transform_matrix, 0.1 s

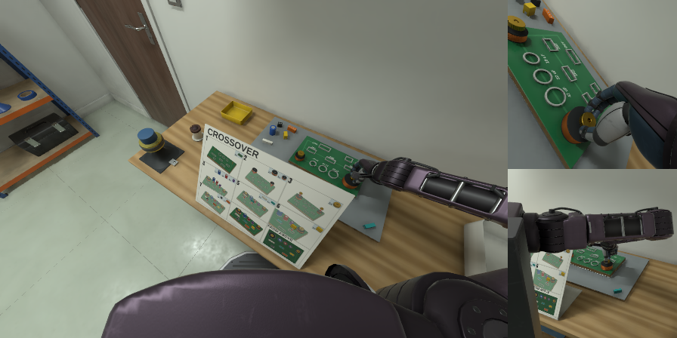R 420 -365 74, -1 0 -100, 96 -27 -1, 19, tips 13 24 104, 21 55 105, 5 56 105, -8 36 47, -18 35 43. Base. Camera 120 -3 604, 54 0 -84, 0 -100 0
matrix: 0.274 0.962 -0.009 0.420 0.962 -0.274 0.001 -0.365 -0.001 -0.009 -1.000 0.074; gripper: 0.019; thumb: 0.013 0.024 0.104; index: 0.021 0.055 0.105; middle: 0.005 0.056 0.105; ring: -0.008 0.036 0.047; little: -0.018 0.035 0.043
base: 0.000 0.000 0.000

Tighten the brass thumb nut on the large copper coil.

matrix: 0.685 0.729 0.002 0.422 0.729 -0.685 0.005 -0.366 0.005 -0.001 -1.000 0.074; gripper: 0.004; thumb: 0.015 0.042 0.098; index: 0.019 0.046 0.102; middle: 0.005 0.046 0.102; ring: -0.009 0.035 0.047
